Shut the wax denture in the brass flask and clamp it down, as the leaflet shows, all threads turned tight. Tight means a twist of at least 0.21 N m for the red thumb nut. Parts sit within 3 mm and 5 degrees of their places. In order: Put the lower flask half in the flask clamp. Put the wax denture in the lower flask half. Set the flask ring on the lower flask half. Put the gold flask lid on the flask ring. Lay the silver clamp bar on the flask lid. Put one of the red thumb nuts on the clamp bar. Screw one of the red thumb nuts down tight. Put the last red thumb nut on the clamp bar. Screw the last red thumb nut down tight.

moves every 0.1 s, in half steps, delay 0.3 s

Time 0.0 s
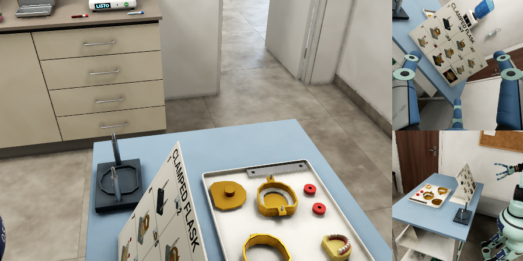C537 R423601311588538530544461419142t500418647i571541647m429541647e370513350

hold
R507504512504496505500
R519512533509490514500
R531520553513486523500
R536526566516482530500
R538532582515478539500
R538538595514476548500
R533538605511476556500
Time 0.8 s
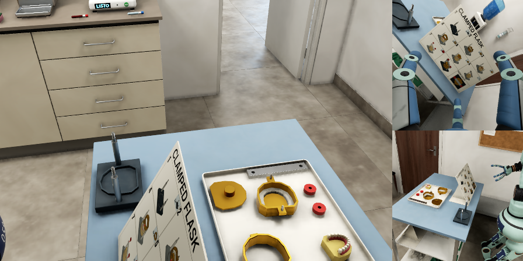C537 R429606324575550544559480422142t500418647i571541647m429541647e374512355

R527538612504476561500
R520536614491478561500
R515534614480480559500
R518524615468484551500
R522516620455486540500
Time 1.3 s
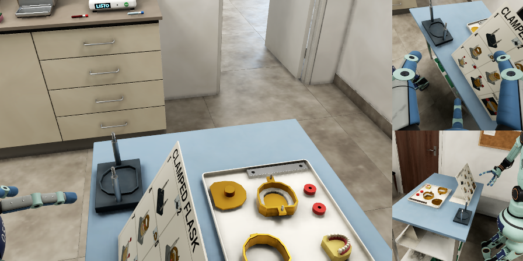C537 R435616352534575556574515435142t500418647i571541647m429541647e379511370

R526502620453490522500
R533486620456494502500
R533474620465496486500
R528466620476496477500
R522460616489498472500
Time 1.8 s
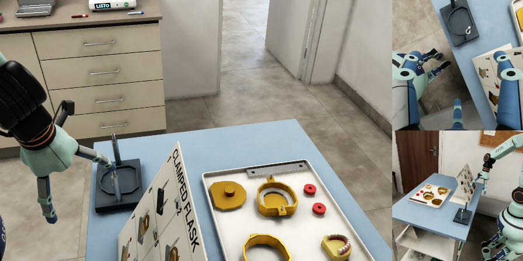C537 R440620383504597524576512436142t500418647i571541647m429541647e369509383

R515456614499498470500
R506458605505496474500
R499460592509496477500
R496466574512496481500
R495472560512496487500
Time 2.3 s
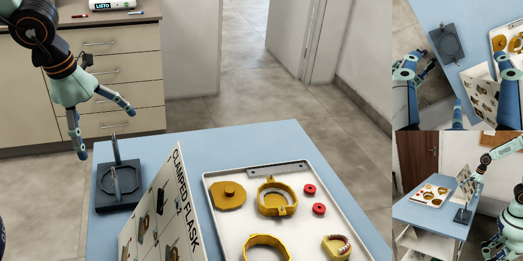C537 R445608417529595514577486438142t500418647i571541647m429541647e357508379

R495482538508498493500
R497492516
R499498503502500499500
hold
hold
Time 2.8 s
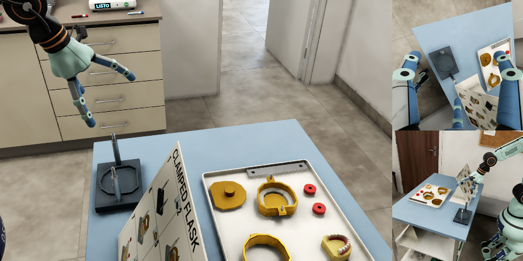C537 R444603428537591521577483438142t500418647i571541647m429541647e354508375

hold
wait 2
B500502498
B501504497
B501505496
B501505495
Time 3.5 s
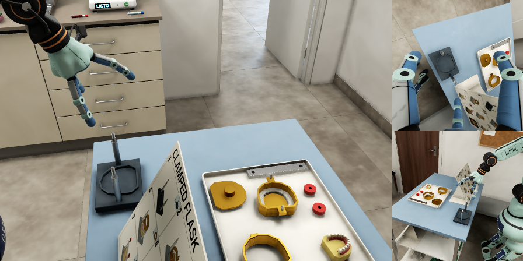C537 R444603428537591521577484438142t500418647i571541647m429541647e354508376

B501506494
B501508493
B502510492
B502511491
B502512490
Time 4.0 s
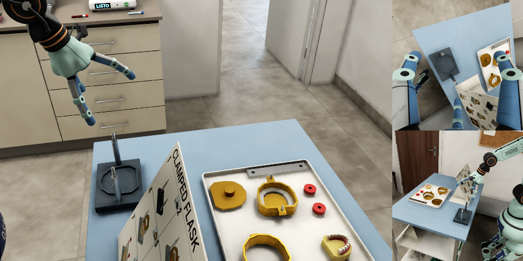C537 R444603429537591521575484436142t500418647i571541647m429541647e353508379

B502512489
R500500500 B503514487
B503515486
B503516486
B504517485
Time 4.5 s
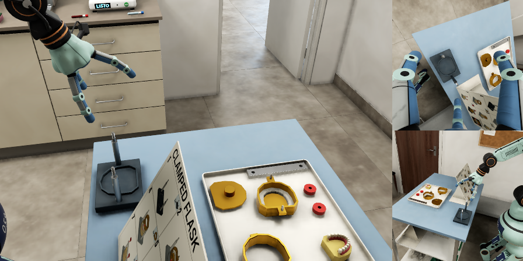C537 R444603432538591519573484434142t500418647i571541647m429541647e351508386

B504519484
B504520483
B504521482
B504522480
B504523480
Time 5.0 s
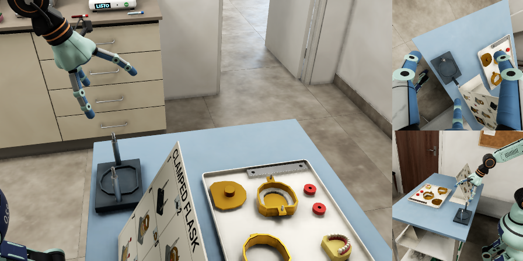C537 R444603436539591517569484430142t500418647i571541647m429541647e348508396

B505524479
B505524478
B505525477
B505527477
B506528476
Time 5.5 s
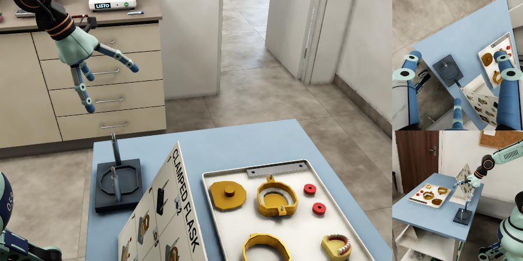C537 R444603442540591514563484424142t500418647i571541647m429541647e346508409

B506529474
B506529474
B506530474
B506531473
B506532472
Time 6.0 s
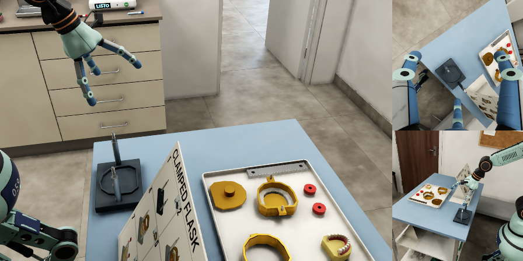C537 R446603449541591510556484419142t500418647i571541647m429541647e344508426

B507533470
B507534470
B507535470
B507535469
B508535468
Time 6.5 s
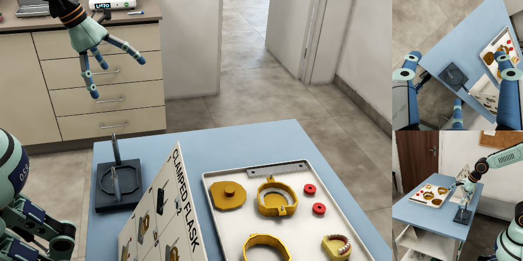C537 R448603458542591505546484413142t500418647i571541647m429541647e344508445

B508536468
B508537468
B507537468
B508537467
B508538466
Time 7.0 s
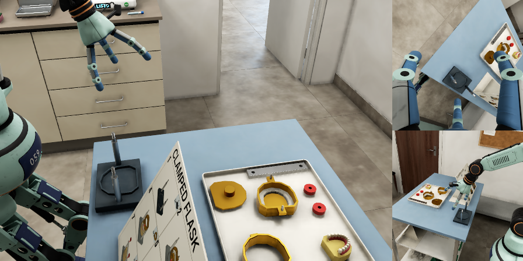C537 R451603465542591501537484408142t500418647i571541647m429541647e347508466

B508538466
B508539465
B508540465
B509540465
B509540464
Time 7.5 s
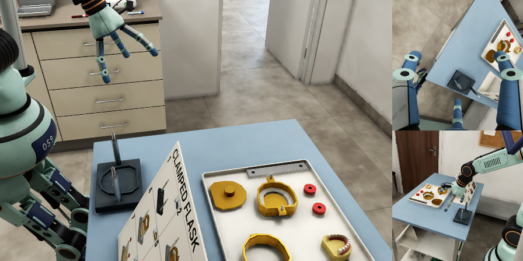C537 R455603474542591495525484404142t500418647i571541647m429541647e352508488

B508540465
B508541464
B509541464
B509541464
B509540464
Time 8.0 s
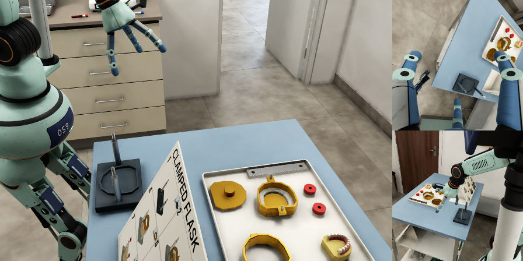C537 R461603482541591490512484402142t500418647i571541647m429541647e361508510

B509541463
B508541464
B508542464
B509542463
B509541464
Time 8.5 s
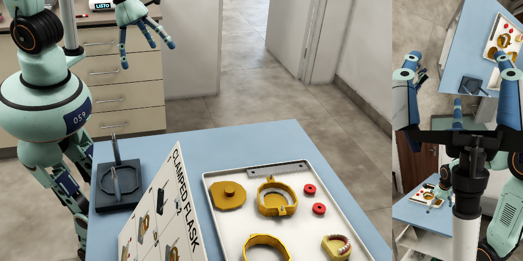C537 R469603490539591484497484401142t500418647i571541647m429541647e373508531

B509540464
B509541464
B508541464
B508541464
B509540464
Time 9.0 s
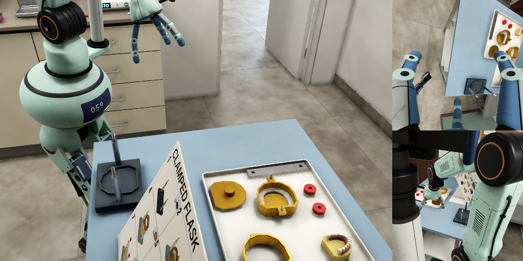C537 R476603496537591479484484403142t500418647i571541647m429541647e388508550

B509540465
B508540465
B508539465
B508539466
B508539466
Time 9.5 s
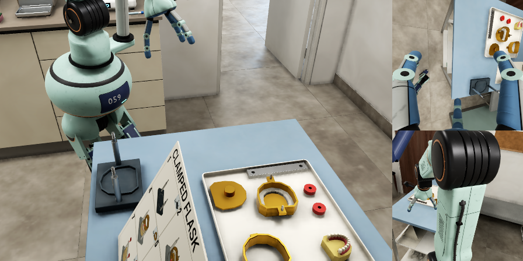C537 R485603501533591474471484406142t500418647i571541647m429541647e405508567

B508538466
B508537466
B508537467
B508537468
B508536469
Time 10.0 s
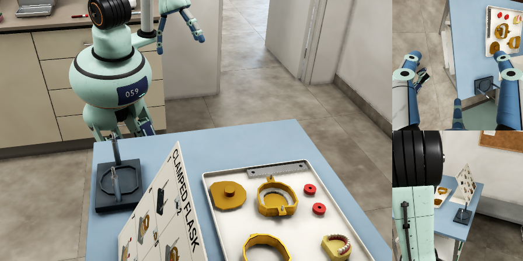C537 R494603506530591470459484410142t500418647i571541647m429541647e423508581

B507535469
B507534469
B507534470
B507534471
B506533472
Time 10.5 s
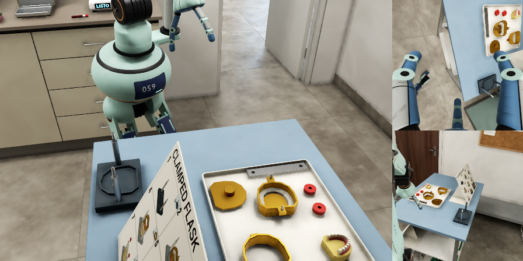C537 R503603508526591467449484416142t500418647i571541647m429541647e441508591

B506532472
B506531472
B507530473
B507529474
B506528475
